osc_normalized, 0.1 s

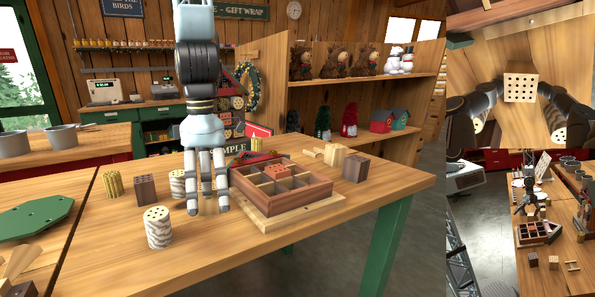R 573 45 76, -2 2 -100, -66 75 2, 48, tips 0 -37 176, 30 125 157, 0 34 178, -30 125 157. Base. Camera 272 388 325, 55 -77 -33, -82 -57 -5

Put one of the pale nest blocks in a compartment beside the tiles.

[0.000, 0.000, 0.000, 0.000, 0.000, 0.000, 0.59, 0.000, 0.030, -0.012, 0.000, -0.019, 0.016, 0.000, -0.069, -0.018, 0.000, -0.022, 0.019, 0.000, 0.000, 0.000]
